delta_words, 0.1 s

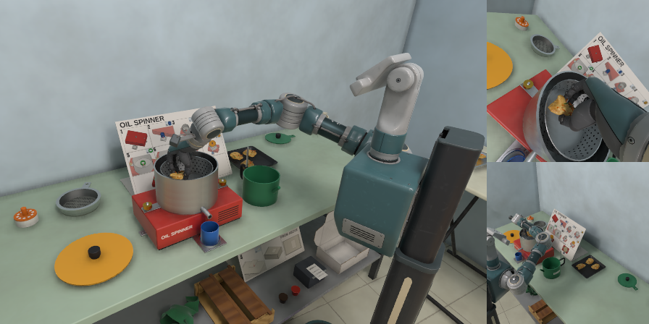R -168 520 891, 1 100 0, -77 0 63, 26, tips 15 25 125, 23 67 125, 7 66 126, -10 41 65, -21 39 58. Base. Camera 1488, 3 46 89, 100 -6 0

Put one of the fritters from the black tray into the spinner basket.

R left 2 down 27 near 5 tipaway 0 close 3t500502500i500499500m500499499r500500500l501500499 B500500500
